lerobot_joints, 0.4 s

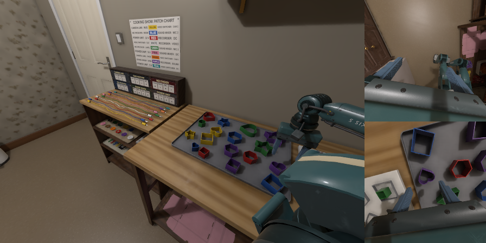R joints 90 119 -91 108 -88 91 -126, 200 -576 86, -3 5 -100, 91 42 -1, 66. L joints 8 113 13 105 118 -103 19, 332 434 296, 0 0 -100, 0 -100 0, 110. Torso joints 325. Base. Head -32 33. Camera 105 -47 473, 71 -44 -55, -53 -85 0
{"right_j1.pos": 90.5, "right_j2.pos": 119.2, "right_j3.pos": -91.5, "right_j4.pos": 108.3, "right_j5.pos": -88.2, "right_j6.pos": 91.3, "right_j7.pos": -125.7, "right_grip.pos": 60, "left_j1.pos": 7.9, "left_j2.pos": 113.3, "left_j3.pos": 12.6, "left_j4.pos": 104.7, "left_j5.pos": 118.4, "left_j6.pos": -102.8, "left_j7.pos": 19.1, "left_grip.pos": 100, "t1.pos": 325.0, "forward.pos": 0.0, "left.pos": 0.0, "turn_left.pos": 0.0, "pan.pos": -32.0, "tilt.pos": 33.1}

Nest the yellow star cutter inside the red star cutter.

{"right_j1.pos": 90.6, "right_j2.pos": 103.4, "right_j3.pos": -91.5, "right_j4.pos": 105.4, "right_j5.pos": -85.6, "right_j6.pos": 91.3, "right_j7.pos": -112.3, "right_grip.pos": 61, "left_j1.pos": 8.0, "left_j2.pos": 113.2, "left_j3.pos": 12.5, "left_j4.pos": 104.8, "left_j5.pos": 118.3, "left_j6.pos": -102.8, "left_j7.pos": 19.1, "left_grip.pos": 100, "t1.pos": 325.3, "forward.pos": 0.0, "left.pos": 0.1, "turn_left.pos": 0.0, "pan.pos": -32.0, "tilt.pos": 33.1}
